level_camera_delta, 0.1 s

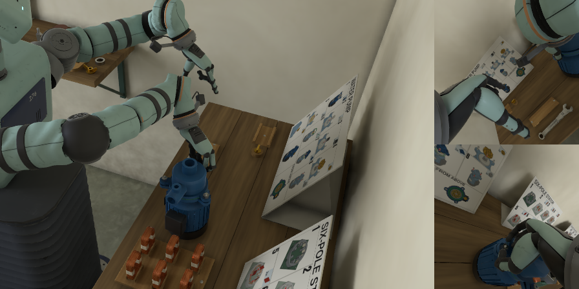R 18 776 779, -1 100 -1, 63 0 -77, 10, tips 14 23 91, 15 56 91, 6 36 60. L 3 670 979, 0 100 0, -93 0 36, 60, tips 13 11 103, 12 -89 104, 5 -36 62. Base. Camera 938, 5 67 74, 100 -8 0

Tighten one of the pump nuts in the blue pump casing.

R500502497501476499501t500500500i500500500m500501506 L499500499500500500499t499500500i500500500m500499500 B500500500
